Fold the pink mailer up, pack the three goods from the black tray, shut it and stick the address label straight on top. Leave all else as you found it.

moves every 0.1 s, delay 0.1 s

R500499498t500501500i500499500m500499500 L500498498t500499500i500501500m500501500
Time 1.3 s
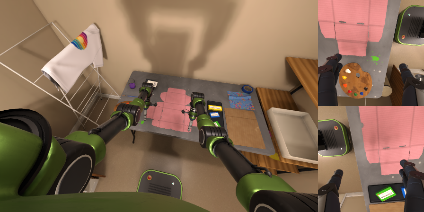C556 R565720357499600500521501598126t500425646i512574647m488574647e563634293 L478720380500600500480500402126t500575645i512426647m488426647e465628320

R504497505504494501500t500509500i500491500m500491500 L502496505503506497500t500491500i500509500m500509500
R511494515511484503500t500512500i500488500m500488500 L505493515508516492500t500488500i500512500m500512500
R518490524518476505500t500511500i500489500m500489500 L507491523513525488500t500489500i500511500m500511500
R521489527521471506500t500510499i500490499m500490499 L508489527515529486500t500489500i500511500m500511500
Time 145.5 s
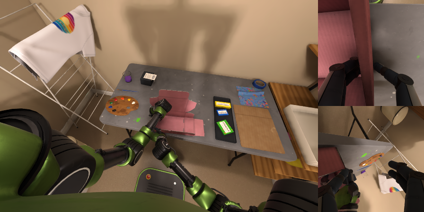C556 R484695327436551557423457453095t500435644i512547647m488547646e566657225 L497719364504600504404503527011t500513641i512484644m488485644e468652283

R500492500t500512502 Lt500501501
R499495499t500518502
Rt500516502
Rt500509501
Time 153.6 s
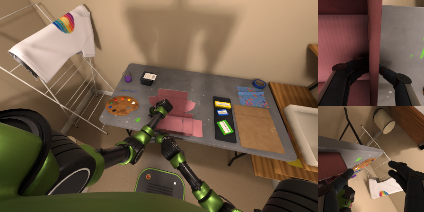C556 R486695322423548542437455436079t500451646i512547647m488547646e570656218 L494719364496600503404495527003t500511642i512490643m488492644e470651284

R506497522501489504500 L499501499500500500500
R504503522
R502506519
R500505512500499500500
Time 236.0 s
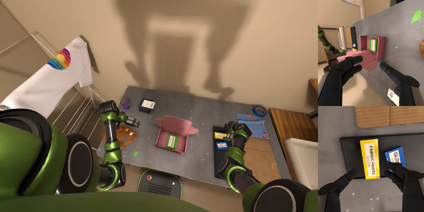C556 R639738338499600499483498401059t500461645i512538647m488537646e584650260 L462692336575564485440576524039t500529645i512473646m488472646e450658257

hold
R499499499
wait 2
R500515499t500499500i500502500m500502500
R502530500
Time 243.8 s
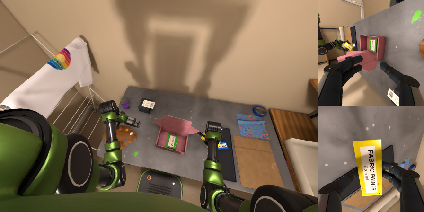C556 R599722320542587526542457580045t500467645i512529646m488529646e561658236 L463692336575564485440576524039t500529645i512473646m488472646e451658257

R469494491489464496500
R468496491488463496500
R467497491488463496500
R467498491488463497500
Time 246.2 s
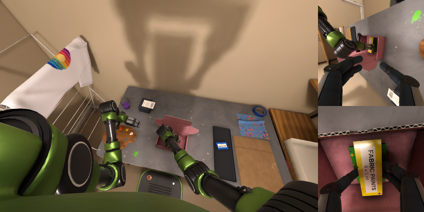C556 R530747326503599510404500527045t500467645i512529646m488529646e547654256 L463692336575564485440576524039t500529645i512473646m488472646e451658257

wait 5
R501499499
hold
hold
R501500499t500505499i500496499m500496499
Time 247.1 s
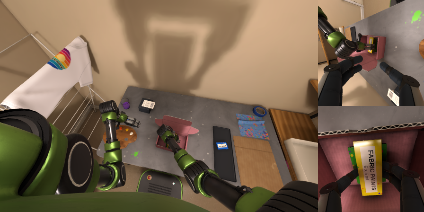C556 R530748326503599510404500527045t500467645i512529646m488529646e546653257 L463692336575564485440576524039t500529645i512473646m488472646e451658257

Rt500499500i500499500m500499500
Rt500498500i500501500m500501500
Rt500497500i500503500m500503500
Rt500497500i500504500m500504500
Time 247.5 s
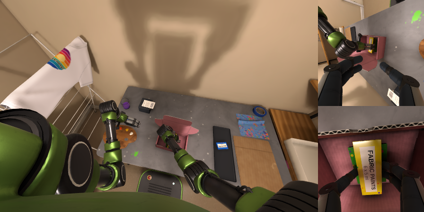C556 R530748326503599510404500527049t500464645i512530646m488530646e546653257 L463692336575564485440576524039t500529645i512473646m488472646e451658257

Rt500493500i500509500m500510500
Ri500509500m500509500
Rm500507500
Ri500504500m500504500
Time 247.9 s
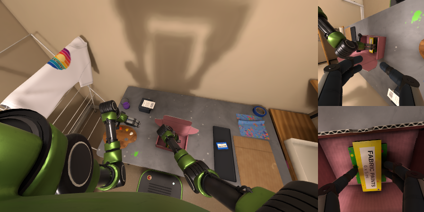C556 R530748326503599510404500527063t500458645i512539646m488539646e546653257 L463692336575564485440576524039t500529645i512473646m488472646e451658257

hold
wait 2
R501494499501500500500
R500485498504500499500
R500472498507500498500
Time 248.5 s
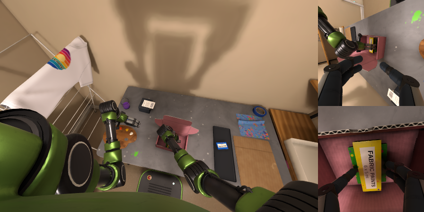C556 R530748326503599510404500527067t500457645i512541646m488541646e546653257 L463692336575564485440576524039t500529645i512473646m488472646e451658257

R500460497510500497500
R501462497510500497500
R501475498
R501489499
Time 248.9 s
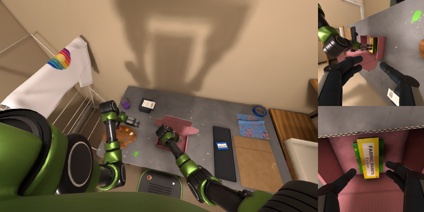C556 R530737326506598520404500527067t500457645i512541646m488541646e550656248 L463692336575564485440577524039t500529645i512473646m488472646e451658257

hold
hold
hold
R525490498501497502500t500496500i500504500m500504500
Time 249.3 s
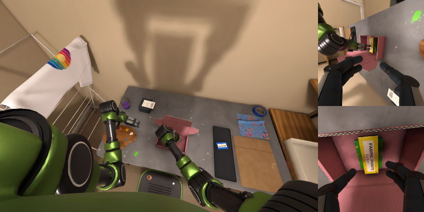C556 R530734326507597522404500527067t500457645i512541646m488541646e551656247 L463692336575564485440576524039t500529645i512473646m488472646e451658257

R550482497500494503500t500488500i500512500m500512500
R571481495499491504500
R578487494498491503500t500492500
R580495492497491502500
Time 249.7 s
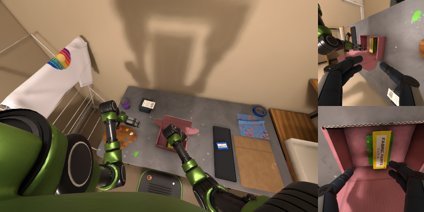C556 R543730326502598522402497522085t500448645i512550647m488550647e557657239 L463692336576564485440577524039t500529645i512473646m488472646e451658257

R580500492496492501500
R579504492495493500500
R578506493495493499500
R578507492495494498500
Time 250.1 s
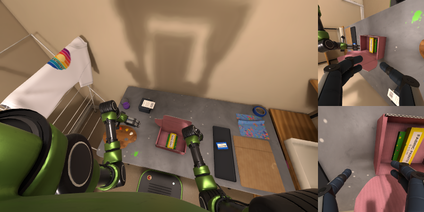C556 R569729324497598517401495512090t500446645i512553646m488553646e560658231 L463692336575564485440576524039t500529645i512473646m488472646e451658258

R578508491495494498500
R578508491495495498500
R578509491495494497500
R578509492494494497500
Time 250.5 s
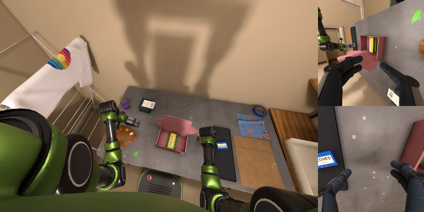C556 R595732321497599511400496505090t500446645i512553646m488553646e560658233 L463692336575564485440576524039t500529645i512473646m488472646e451658257

R578510492494493497500
R579510495494492498500
R575511497494492499500
R553507499495494500500
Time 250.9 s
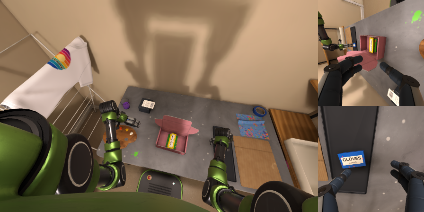C556 R622735318498600504400498497090t500446645i512553646m488553646e565657242 L463692336575564485440576524039t500529645i512473646m488472646e451658257

R528504500
R508500500499499499500
hold
hold
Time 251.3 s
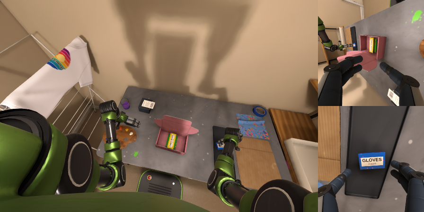C556 R635738318498600499400498492090t500446645i512553646m488553646e571655249 L462692336575564485440576524039t500529645i512473646m488472646e450658257

hold
hold
hold
R499501501
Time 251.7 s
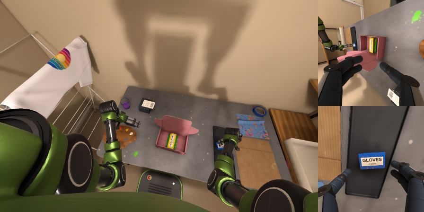C556 R635737318499600500400499492090t500446645i512553646m488553646e572655249 L463692336575564485440576524039t500529645i512473646m488472646e451658257

hold
R499500500
hold
hold
R498515498500502500500t500498500i500502500m500502500
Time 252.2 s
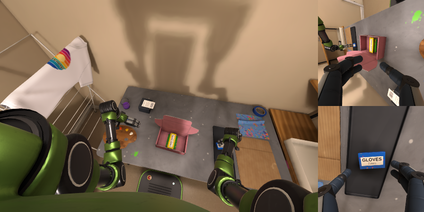C556 R635738318499600500400499492090t500446645i512553646m488553646e572655249 L463692336575564485440576524039t500529645i512473646m488472646e451658257

R497529497500503500500
R497537497
R499533498
R499525499
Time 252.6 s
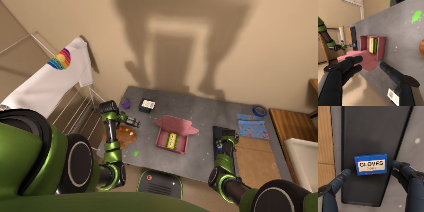C556 R634747318498600499400498495093t500444645i512554646m488555647e573655251 L463692336575564485440576524039t500529645i512473646m488472646e451658257

R500516499501500500500
R499508499
hold
hold
